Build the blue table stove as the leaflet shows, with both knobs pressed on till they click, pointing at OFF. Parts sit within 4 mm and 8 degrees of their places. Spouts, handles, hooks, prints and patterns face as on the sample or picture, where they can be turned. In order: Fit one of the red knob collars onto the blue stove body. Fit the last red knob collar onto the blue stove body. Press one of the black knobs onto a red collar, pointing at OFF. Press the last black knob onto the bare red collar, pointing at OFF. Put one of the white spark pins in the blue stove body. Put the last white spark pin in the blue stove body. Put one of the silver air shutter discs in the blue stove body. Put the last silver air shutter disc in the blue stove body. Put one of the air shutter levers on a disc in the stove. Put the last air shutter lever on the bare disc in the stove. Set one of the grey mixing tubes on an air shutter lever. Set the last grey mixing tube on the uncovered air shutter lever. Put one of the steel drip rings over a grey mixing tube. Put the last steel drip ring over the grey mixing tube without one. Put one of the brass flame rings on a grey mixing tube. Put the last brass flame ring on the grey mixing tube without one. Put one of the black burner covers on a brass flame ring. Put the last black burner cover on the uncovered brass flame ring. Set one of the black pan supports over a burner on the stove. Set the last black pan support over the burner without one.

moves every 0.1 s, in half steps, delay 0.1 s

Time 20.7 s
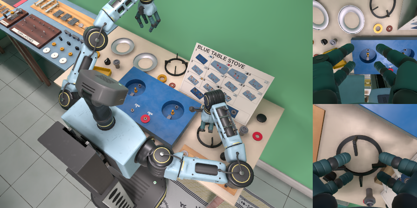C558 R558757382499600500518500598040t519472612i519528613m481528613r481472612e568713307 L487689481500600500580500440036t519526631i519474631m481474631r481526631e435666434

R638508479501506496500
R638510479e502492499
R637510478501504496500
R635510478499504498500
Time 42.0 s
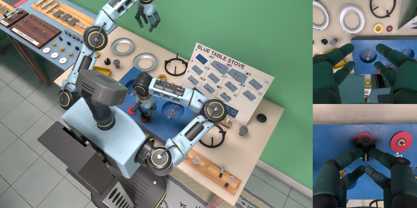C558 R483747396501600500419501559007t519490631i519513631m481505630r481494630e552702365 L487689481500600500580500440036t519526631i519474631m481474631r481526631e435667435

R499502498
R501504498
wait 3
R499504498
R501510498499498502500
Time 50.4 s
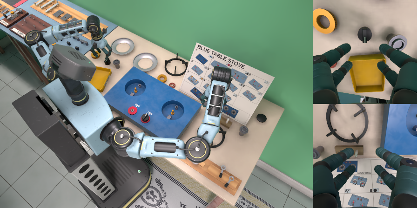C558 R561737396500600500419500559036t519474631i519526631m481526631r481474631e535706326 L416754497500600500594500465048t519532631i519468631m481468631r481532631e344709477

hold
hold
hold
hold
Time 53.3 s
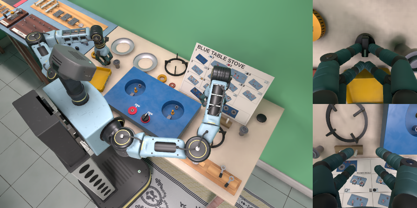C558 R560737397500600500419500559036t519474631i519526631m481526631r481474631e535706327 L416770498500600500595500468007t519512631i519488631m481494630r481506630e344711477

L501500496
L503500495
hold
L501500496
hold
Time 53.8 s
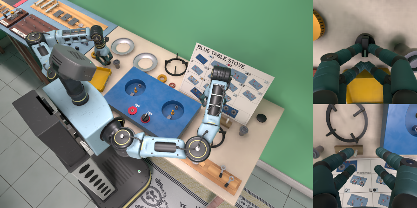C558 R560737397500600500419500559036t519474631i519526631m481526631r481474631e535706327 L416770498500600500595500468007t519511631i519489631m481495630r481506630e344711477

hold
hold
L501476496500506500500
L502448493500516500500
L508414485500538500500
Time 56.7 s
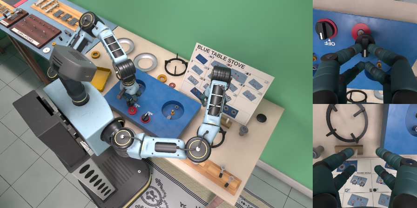C558 R560737397500600500419500559036t519474631i519526631m481526631r481474631e535706327 L466744409499600501416499555007t519511631i519489631m481495630r481506630e426682471

L505524488
L503508495499504498500
hold
L501502496
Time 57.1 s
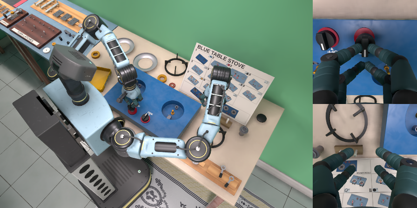C558 R560737397500600500419500559036t519474631i519526631m481526631r481474631e535706327 L466746408500600500419500559007t519511631i519489631m481495630r481506630e427683470

hold
hold
L501510498
L503516495498500501500
L503522495
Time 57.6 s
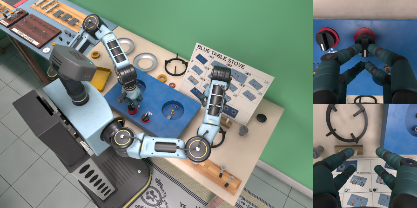C558 R560737397500600500419500559036t519474631i519526631m481526631r481474631e535706327 L467748408500600500419500559007t519511631i519489631m481495630r481506630e427684470

L503522495
L501522498
L501518498
L499512498
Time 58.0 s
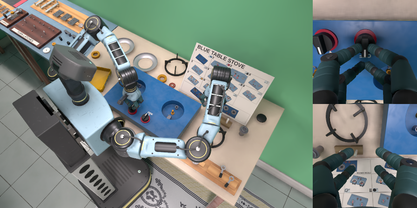C558 R560737397500600500419500559036t519474631i519526631m481526631r481474631e535706327 L467751408500600499419500559007t519511631i519489631m481495630r481506630e428686471

hold
hold
hold
L501508498
L501514496
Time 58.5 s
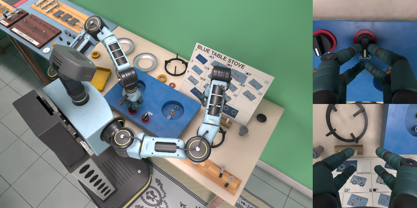C558 R560737397500600500419500559036t519474631i519526631m481526631r481474631e535706327 L467752408500600499419500559007t519511631i519489631m481495630r481506630e428686471

L501518496
L501520496
L501524498
L501528498
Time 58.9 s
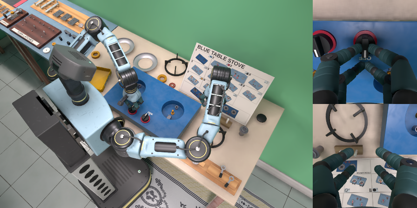C558 R560737397500600500419500559036t519474631i519526631m481526631r481474631e535706327 L467753408500600499419501559006t519511630i519489630m481495630r481506630e429687471

L501528498
hold
hold
L501516498
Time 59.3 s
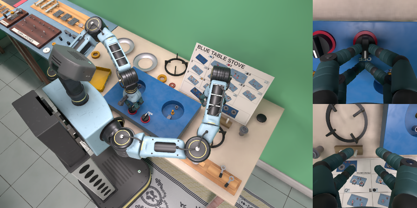C558 R560737397500600500419500559036t519474631i519526631m481526631r481474631e535706327 L467754408499600498419501559006t518511630i519490630m481495630r481506630e429687471

L501506498504500499500
L501498498
L499492498
L499492496
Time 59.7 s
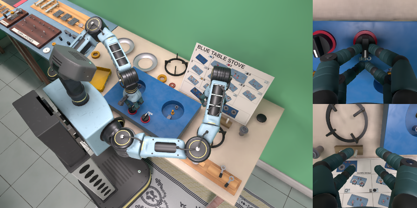C558 R560737397500600500419500559036t519474631i519526631m481526631r481474631e535706327 L467753408499600499419500559007t519512630i519489630m481495630r481506630e429687471

hold
L501496496
hold
hold
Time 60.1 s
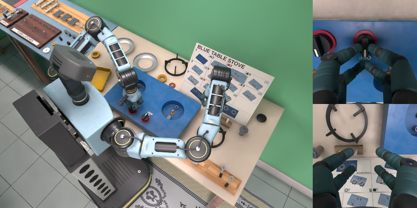C558 R560737397500600500419500559036t519474631i519526631m481526631r481474631e535706327 L467752408500600500419500559007t519512631i519489631m481495630r481506630e429686471

R521518506 L501500498t500495498i500509497m500507497r500493497
R543536516 L501502498t500499500i500499500m500501500r500501500
R566560530 Lt500502500i500498500m500498500r500502500
R577574535 L501498498t500504500i500496500m500496500r500504500
R570580531 L500478500t500510500i500490500m500486500r500512500e477486513
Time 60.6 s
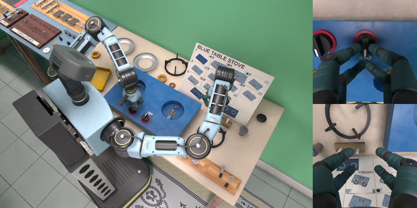C558 R567743400499600500419499559036t519474631i519526631m481526631r481474631e536708334 L467752408500600500419500559011t519514631i519487631m481493631r481508631e429686471

R552570522 L495456512500498500500t500520499i500482499m500478500r500521500
R528548510 L480448546500482500500t500514500i500485500r500520501
L466456583500464500500m500486500r500514500
L456472611501446502500
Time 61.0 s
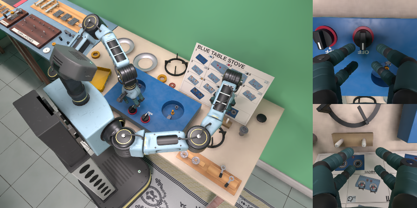C558 R576753404499600500419499559036t519474631i519526631m481526631r481474631e536711339 L465745413500600499416501555042t519530631i519472631m481474631r481526631e421683475

L451482623501434502500e363506566
L450486626502424501500
L450488626502416501500
L450490626502412501500
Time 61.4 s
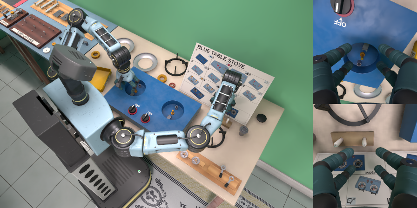C558 R576754405500600500419500559036t519474631i519526631m481526631r481474631e536711339 L457741434501600499402501518045t519531631i519470631m481470631r481530631e398684485

L450492626501410504500
L450492626501410504500e371532509
L450492626503410503500
L450492626503412503500
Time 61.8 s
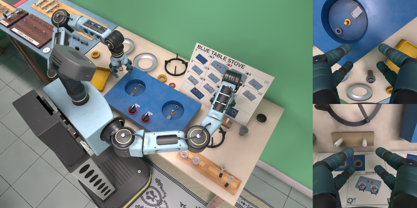C558 R576754405500600500419500559036t519474631i519526631m481526631r481474631e536711339 L448739457500600498406500465045t519531631i519470631m481470631r481530631e378689487

L450492626502414501500
L450492626502422501500
L451492623502430501500
L457494607503446503500
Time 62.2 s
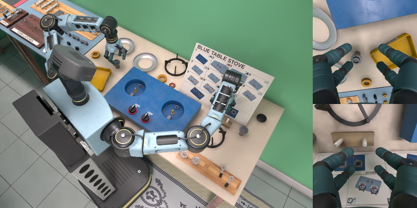C558 R576754405500600500419500559036t519474631i519526631m481526631r481474631e536711339 L440738479501600499434499425045t519531631i519470631m481470631r481530631e365695486

L465496584503462503500
L480498550502478501500
L490500522502490501500
hold
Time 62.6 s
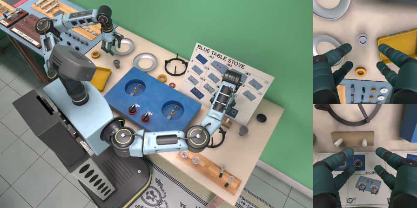C558 R576754405500600500419500559036t519474631i519526631m481526631r481474631e536711339 L434737493500600499452499412045t519531631i519470631m481470631r481530631e361697485

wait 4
R501502498
hold
hold
hold
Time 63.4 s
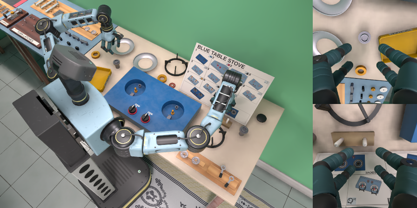C558 R576754405500600500419500559036t519474631i519526631m481526631r481474631e536711339 L434737493500600500452499412045t519531631i519470631m481470631r481530631e361697485

R499516496t500505500i500494500m500495500r500505500
R499530496
R501546496t500505500i500494500r500505500
R501552496t500505500i500494500m500495500r500505500
R499546496t500505500i500494500m500495500r500505500
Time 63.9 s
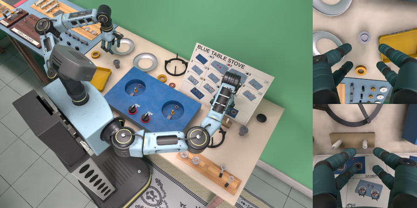C558 R576759404500600500419500559026t519479631i519520631m481521631r481479631e536714338 L434737493500600500452499412045t519531631i519470631m481470631r481530631e361697485

R499530496t500505500i500494500m500495500r500505500
R499516498t500505500i500494500m500495500r500505500
Rt500505500i500494500m500495500r500505500
Rt500505500i500494500m500495500r500505500
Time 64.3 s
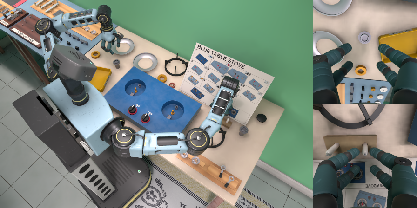C558 R576764404500600500419500559013t519485631i519514631m481516631r481484631e536715338 L434737493500600500452499412045t519531631i519470631m481470631r481530631e361697485

Rt500505500i500494500m500495500r500505500
Rt500501500i500499500m500495500r500505500
Rt500499500m500495500r500505500
Rm500495500r500505500
